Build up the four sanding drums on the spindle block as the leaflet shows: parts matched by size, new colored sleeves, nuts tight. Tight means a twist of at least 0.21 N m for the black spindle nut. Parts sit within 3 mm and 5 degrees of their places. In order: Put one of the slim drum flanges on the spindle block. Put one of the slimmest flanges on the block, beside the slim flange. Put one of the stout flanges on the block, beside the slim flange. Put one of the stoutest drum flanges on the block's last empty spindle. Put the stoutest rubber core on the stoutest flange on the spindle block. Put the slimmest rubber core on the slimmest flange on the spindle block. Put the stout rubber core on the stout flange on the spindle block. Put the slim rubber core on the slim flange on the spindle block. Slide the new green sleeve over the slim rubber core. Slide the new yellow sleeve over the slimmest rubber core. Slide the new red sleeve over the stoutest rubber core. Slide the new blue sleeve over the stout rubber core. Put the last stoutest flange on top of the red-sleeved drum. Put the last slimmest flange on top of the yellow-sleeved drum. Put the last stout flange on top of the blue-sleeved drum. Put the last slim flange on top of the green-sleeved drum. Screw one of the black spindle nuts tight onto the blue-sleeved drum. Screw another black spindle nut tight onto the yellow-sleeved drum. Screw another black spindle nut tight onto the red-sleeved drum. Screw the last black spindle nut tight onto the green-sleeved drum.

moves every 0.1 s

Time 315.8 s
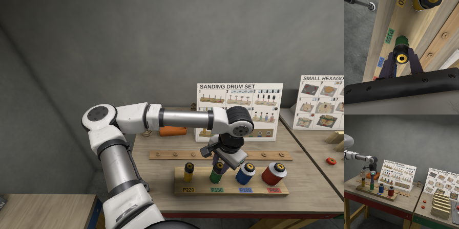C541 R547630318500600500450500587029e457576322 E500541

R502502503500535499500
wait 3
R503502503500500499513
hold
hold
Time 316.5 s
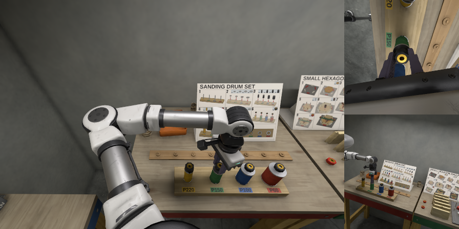C541 R547630318500600500470500595029e457577322 E500541

hold
R502502502
hold
R499499499500489500500
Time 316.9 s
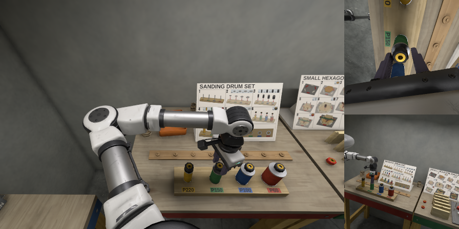C541 R548631319500600500470500595042e457577322 E500541

R500500500500468500500
R500500500500451500500e499496499
R500500500501444500500
R500500500501443500500
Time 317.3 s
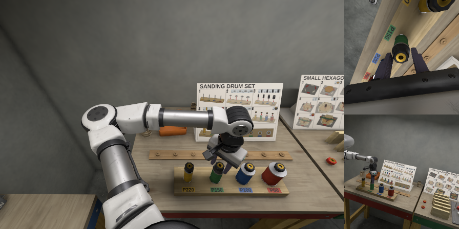C541 R548631319500600500430501572042e457575321 E500541

R500500500500443500500
R500500500500443500500
R500500500500443500500e502495500
R500500500500443500500
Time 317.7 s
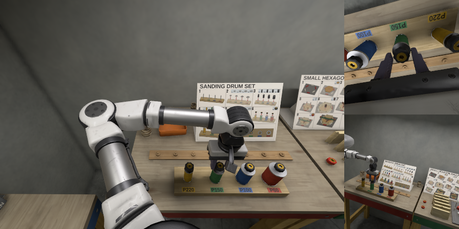C541 R548631319500600500400500491042e457572321 E500541

R500500500500443500500
R500501500500443500500
R500500500500444500500
R500500500500444500500
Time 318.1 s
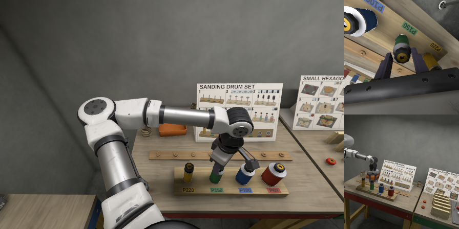C541 R548631319500600500436500423042e457569321 E500541

R500500500501443500500
R500500500501443500500
R500500500500443500500e501492498
R500500500500443500500
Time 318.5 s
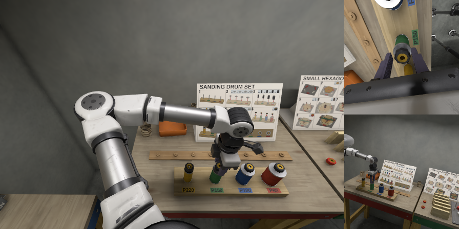C541 R548631319500600500509500400042e457564320 E500541

R500500500500443500500
R500499500500443500500
R500500500500443500500
R500500500500444501500e502490499
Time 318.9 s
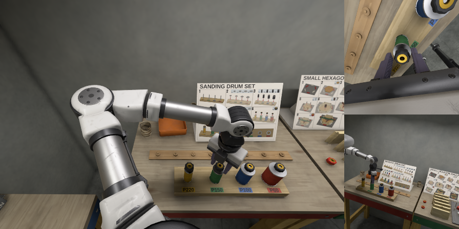C541 R548631319500600500577500436042e458559319 E500541

R500500500501444501500
R500500500501443500500
R500500500501443500500
R500500500500443500500e500494498
